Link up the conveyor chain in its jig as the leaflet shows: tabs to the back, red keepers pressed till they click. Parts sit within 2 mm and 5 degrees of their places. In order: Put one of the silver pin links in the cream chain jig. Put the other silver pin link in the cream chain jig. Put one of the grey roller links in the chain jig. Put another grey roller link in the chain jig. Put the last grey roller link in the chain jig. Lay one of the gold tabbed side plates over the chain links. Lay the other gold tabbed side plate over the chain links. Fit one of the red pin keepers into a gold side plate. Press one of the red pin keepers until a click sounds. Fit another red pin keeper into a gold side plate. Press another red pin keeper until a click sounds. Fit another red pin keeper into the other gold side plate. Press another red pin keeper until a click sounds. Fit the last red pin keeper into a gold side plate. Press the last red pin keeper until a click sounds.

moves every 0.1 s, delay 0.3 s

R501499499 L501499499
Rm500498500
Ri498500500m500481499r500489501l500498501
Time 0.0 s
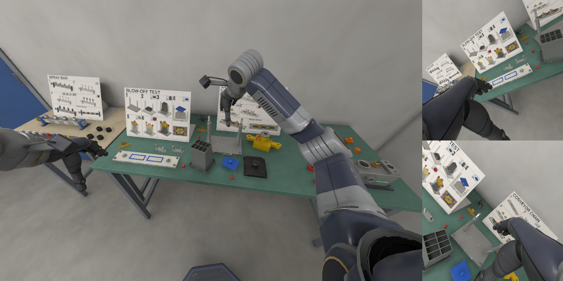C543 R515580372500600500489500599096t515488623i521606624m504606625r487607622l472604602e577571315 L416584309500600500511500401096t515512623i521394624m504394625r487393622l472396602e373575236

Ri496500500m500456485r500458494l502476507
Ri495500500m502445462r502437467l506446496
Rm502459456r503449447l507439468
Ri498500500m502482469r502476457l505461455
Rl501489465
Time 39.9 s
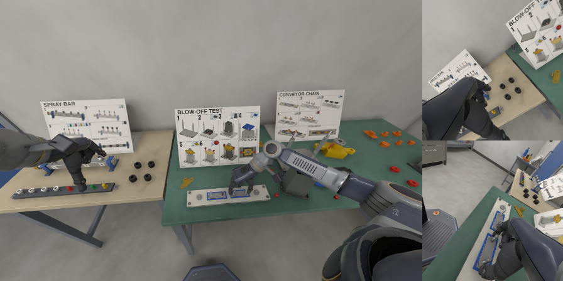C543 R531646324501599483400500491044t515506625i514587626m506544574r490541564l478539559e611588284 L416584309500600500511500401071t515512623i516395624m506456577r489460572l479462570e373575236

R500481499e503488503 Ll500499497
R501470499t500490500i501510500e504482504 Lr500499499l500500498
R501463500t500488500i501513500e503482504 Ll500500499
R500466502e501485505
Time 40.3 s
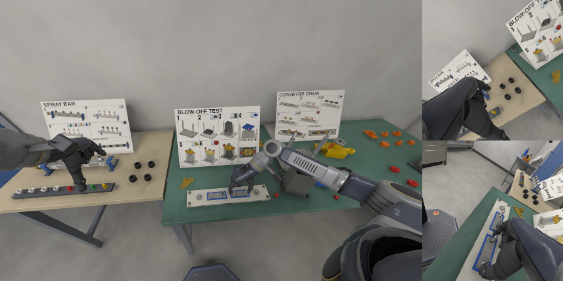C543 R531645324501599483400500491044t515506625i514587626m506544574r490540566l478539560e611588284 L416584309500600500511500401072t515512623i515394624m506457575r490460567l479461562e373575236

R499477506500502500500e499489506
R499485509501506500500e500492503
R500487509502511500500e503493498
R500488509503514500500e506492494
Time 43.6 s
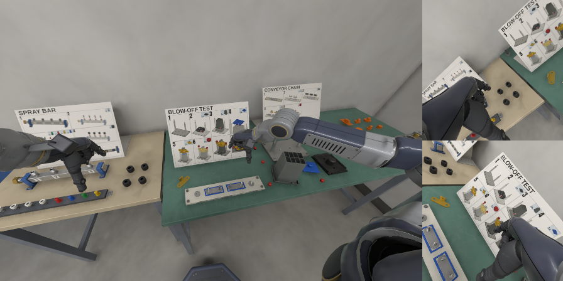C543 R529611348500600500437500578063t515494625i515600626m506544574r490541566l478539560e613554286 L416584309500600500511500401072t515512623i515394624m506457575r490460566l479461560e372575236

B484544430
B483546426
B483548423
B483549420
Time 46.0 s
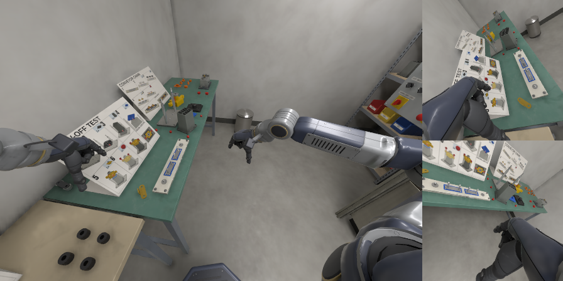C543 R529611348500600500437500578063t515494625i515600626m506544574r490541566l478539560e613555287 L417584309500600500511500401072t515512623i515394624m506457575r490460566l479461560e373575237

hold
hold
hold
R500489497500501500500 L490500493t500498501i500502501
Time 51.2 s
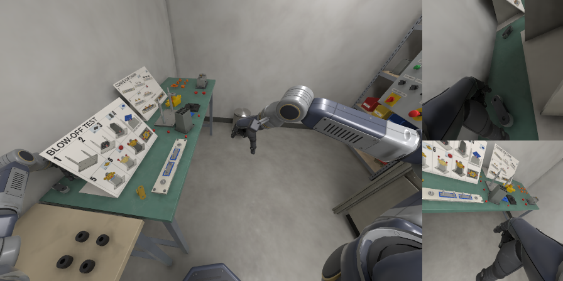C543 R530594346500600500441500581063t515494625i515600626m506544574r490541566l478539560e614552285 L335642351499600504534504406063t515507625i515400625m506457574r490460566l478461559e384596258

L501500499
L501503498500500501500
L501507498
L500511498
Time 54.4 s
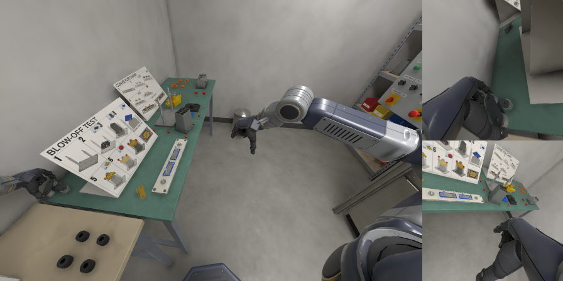C543 R530594346500600500441500581063t515494625i515600626m506544574r490541566l478539560e614552285 L335633320497600505534506406049t515498625i515411626m506456563r490458556l478458551e384604232

L533462480e499495485
L538464486e498494489
L543468492e497494495
L546472497e496494500
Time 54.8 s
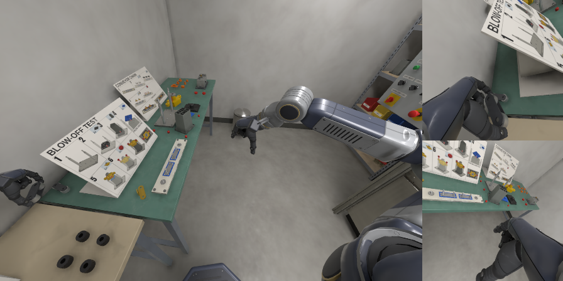C543 R530594347500600500441500581063t515494625i515600626m506544574r490541566l478539560e614552285 L346617309497600505534506406050t515498625i515411626m506455563r490457556l478458551e385604221

L549476502e495494505
L550478505e493492510
L550479506e490489513
L550480506
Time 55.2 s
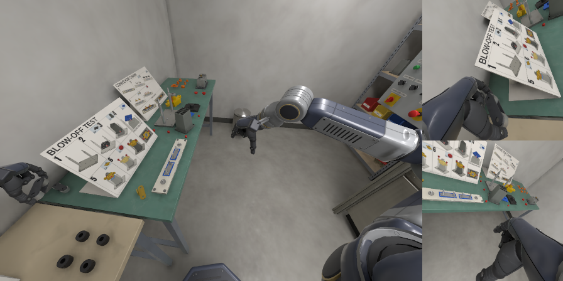C543 R530594347500600500441500581063t515494625i515600626m506544574r490541566l478539560e614552285 L365604306497600505534506406050t515498625i515411626m506455563r490457556l478458551e384602218

L551483507
L551488509
L550497513500501500500e493489532
L548506517500502500500e496493532
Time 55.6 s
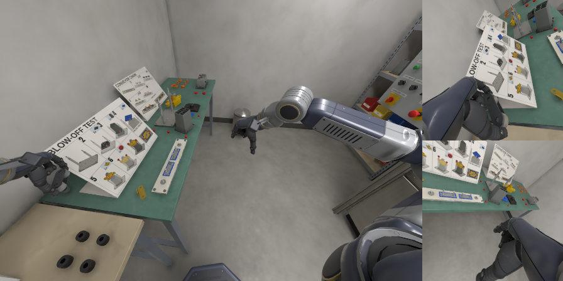C543 R530594347500600500441500581063t515494625i515600626m506544574r490541566l478539560e614552285 L387596309497600505534505406050t515498625i515411626m506455563r490457556l478458551e381597223

L544515520500506499500e502501530
L540522522500510499500e506509525
L536529523500512500500e508516518
L532532523501514500500e512518514
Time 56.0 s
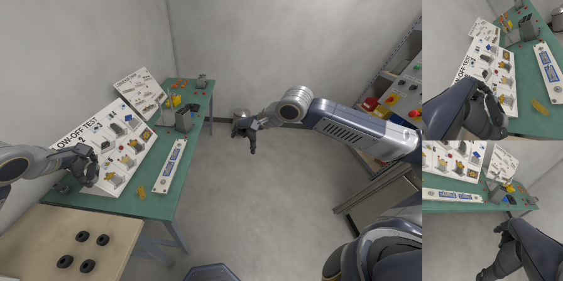C543 R530594347500600500441500581063t515494625i515600626m506544574r490541566l478539560e613552285 L408596315497600505531505405050t515498625i515411626m506455563r490457556l478458551e378593237

L531533524501515500500e512518511
L530533524501515500500e511515512
L530534524500515500500e511514513
L529533524500515500500e512513514
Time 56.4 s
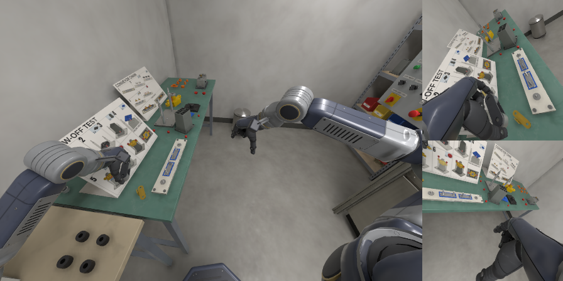C543 R530594346500600500441500581063t515494625i515600626m506544574r490541566l478539560e613552285 L423610326499600505513505401050t515498625i515411626m506455563r490457556l478458551e381599246

L528531523501515500500e511510513
L525529521501514500500e510508513
L520523516501510500500e508506511
L514515511501507499500
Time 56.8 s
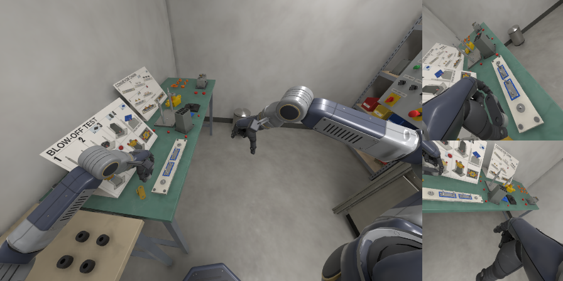C543 R530594346500600500441500581063t515494625i515600626m506544574r490541566l478539560e613552285 L437625337500600505490504401050t515498625i515411626m506455563r490457556l478458551e387604252

L507507505
L501501501501501500500
hold
hold
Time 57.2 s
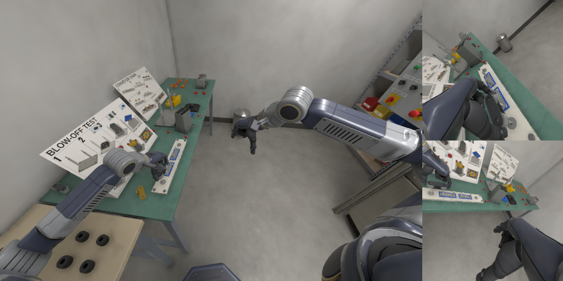C543 R530595346500600500441500581063t515494625i515600626m506544574r490541566l478539560e613552285 L445634344501600505476505403050t515498625i515411626m506455563r490457556l478458551e390607257

hold
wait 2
L499499499
hold
hold
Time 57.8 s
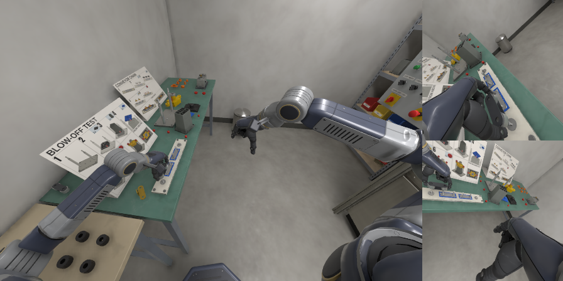C543 R530594346500600500441500581063t515494625i515600626m506544574r490541566l478539560e613552285 L445634344501600506476506403050t515498625i515411626m506455563r490457556l478458551e390607257

hold
L500503499500501501500
L500507499
L500506499500501501500
L500503498
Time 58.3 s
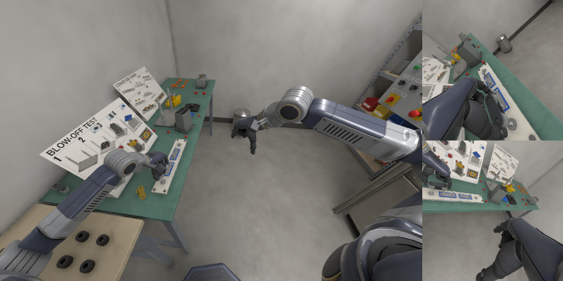C543 R530594346500600500441500581063t515494625i515600626m506544574r490541566l478539560e613552285 L445634344501600506476506403050t515498625i515411626m506455563r490457556l478458551e390607257

L500502498
L500503499
L500504499
L500503499
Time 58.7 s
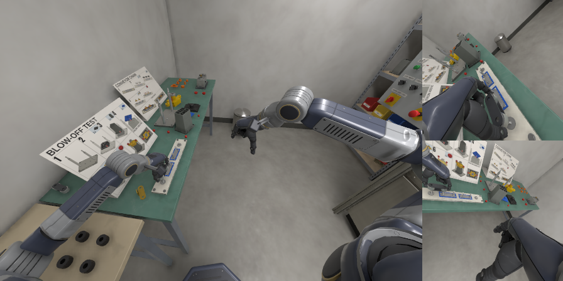C543 R530594346500600500441500581063t515494625i515600626m506544574r490541566l478539560e613552285 L444637344499600505474505404050t515498625i515411626m506455563r490457556l478458551e391608256

L500501499
hold
hold
L500503499
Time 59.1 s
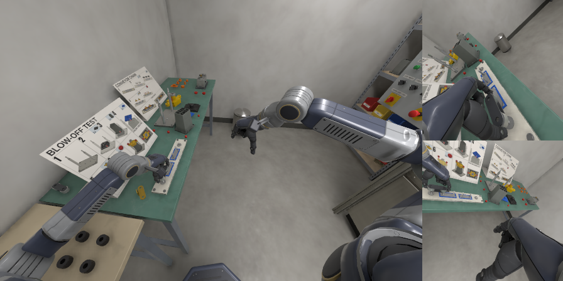C543 R530594346500600500441500581063t515494625i515600626m506544574r490541566l478539560e613552285 L445639344499600505474505404050t515498625i515411626m506455563r490457556l478458551e391609256

L500508499
L500510498
L500509498
L500508499
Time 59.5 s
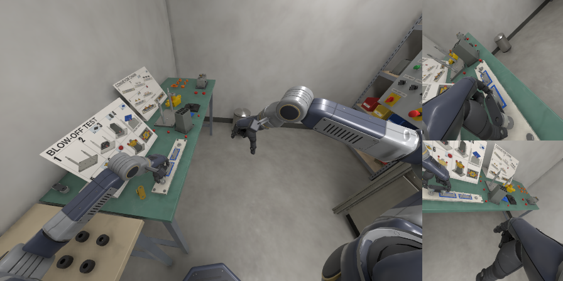C543 R530594346500600500441500581063t515494625i515600626m506544574r490541566l478539560e613552285 L444640344499600505474505404050t515498625i515411626m506455563r490457556l478458551e392610255

L500507499t500487500i501513500
L500504499t500496500i500504500
Lt500501500i500499500
Lt500502500i500498500
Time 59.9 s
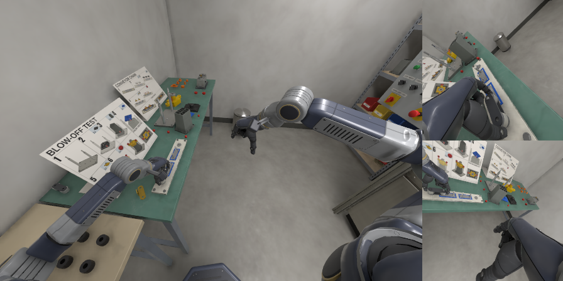C543 R530594346500600500441500581063t515494625i515600626m506544574r490541566l478539560e613552285 L444645344499600505474505404050t515498625i515411626m506455563r490457556l478458551e393612254

Lt500503500i500497500
Lt500503500i500497500
Lt500502500m500500501r500501501l500500501
L500497498i500497500m500501505r500502504l500502504
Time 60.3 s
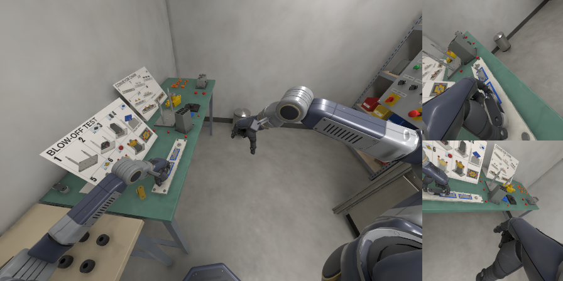C543 R530594346500600500441499581063t515494625i515600626m506544574r490541566l478539560e613552285 L444646344499600506474505404053t515500624i515408626m506455563r490457556l478458551e393612253

L500487498t500501500m500500506l500501503
L500475499t500496500i500504500m500501510r500502509l501502508e493488509
L499462496t500488500i500511500e489482511
L496455491e488480509
L491459477t500489500i500510500e487485494
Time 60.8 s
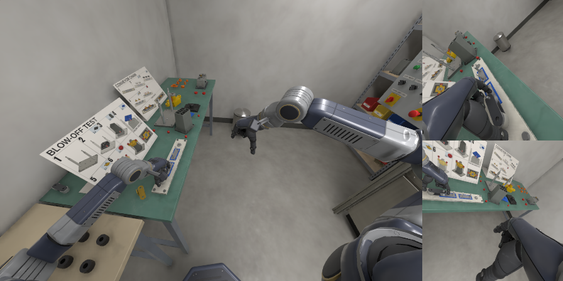C543 R530594346500600500441500581063t515494625i515600626m506544574r490541566l478539560e613552285 L444643344499600506474505404058t515502624i514404626m506456567r490459559l478459554e393612254

L485467464500500501500t500489500i500511500e486490479
L482473456501500502500t500490500i500511500e487493470
L481477454500501503500t500498500i501502500e488494466
L479479455500501503500t500492499i501508499m500500498r500500498l500500498e490494463
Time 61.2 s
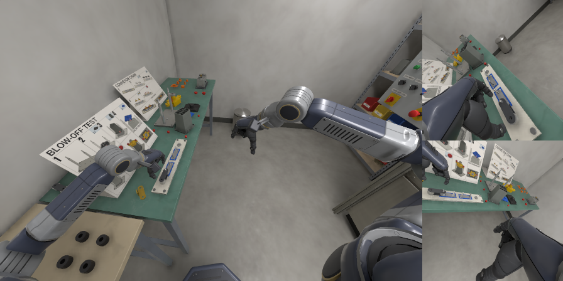C543 R530595346500600500441500581063t515494625i515600626m506544574r490541566l478539560e613552285 L442626339499600506474505404040t515491624i515416626m506456574r490460566l479461560e387604255

L476480456500500503500t500498500i500502500m499500500r500499500l500501500e494494460
L471482459499500503500t500501500i500501500m500500501r500500501e496495456
L465484463499501503500t500495499i500506499m500500499r500500501l501500500e501495453
L459487468500501503500t500499500i499500500m501500500l501500500e506498453
